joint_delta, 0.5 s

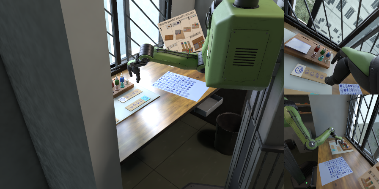R joints -1 34 110 -85 55, 451 -408 863, -1 -8 -100, 67 -74 6, 32, tips 15 14 124, 15 79 125, 6 43 74, -10 40 66. Torso joints 740. Base. Camera 215 737 1552, 14 -81 -57, -99 -16 -2

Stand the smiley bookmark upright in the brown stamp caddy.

R338488656567427490t500509500i500490499m500500498r500501499 B500500500
